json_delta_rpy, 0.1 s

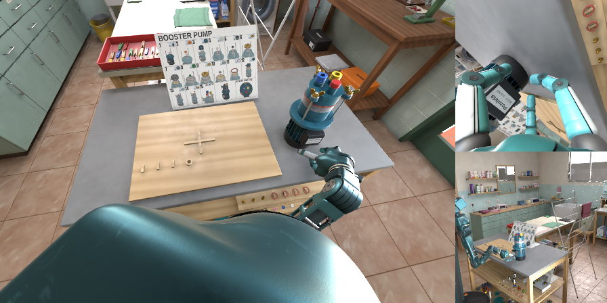R 530 -34 42, 52 44 -73, -84 43 -34, 49, tips 0 -46 153, 5 3 151, -40 23 152. Base. Head 34 57. Camera 88 39 589, 45 31 -84, 56 -83 0

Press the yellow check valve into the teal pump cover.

{}
